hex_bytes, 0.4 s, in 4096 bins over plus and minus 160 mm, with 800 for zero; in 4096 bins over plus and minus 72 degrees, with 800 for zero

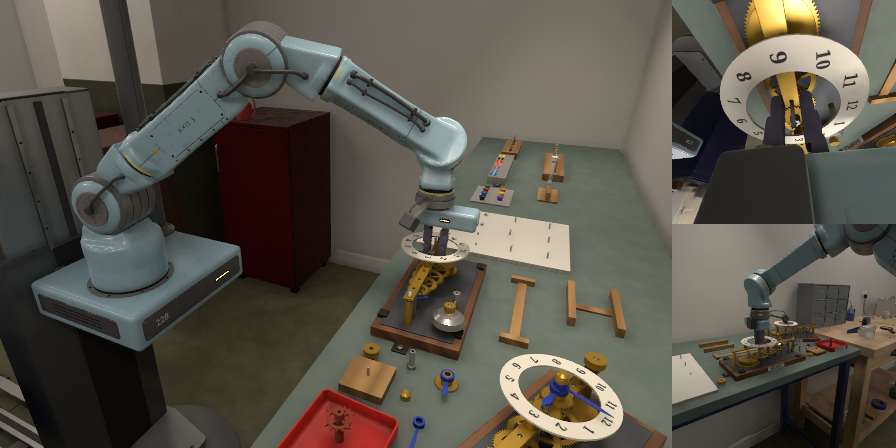R 176 373 721, 0 100 -1, 90 0 -43, 16. Base. Camera 461, 0 41 91, 100 0 0

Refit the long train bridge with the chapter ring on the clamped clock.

7FD7F7842800800800FFF800800800
